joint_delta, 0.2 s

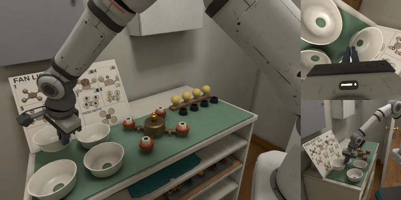R joints -16 38 92 -13 30 118, 702 157 98, 36 -1 -93, 93 -4 36, 5. Torso joints 491. Base. Camera 216 378 429, 49 -76 -43, -85 -52 -7

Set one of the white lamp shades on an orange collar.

R547443557561496363495 B500500500
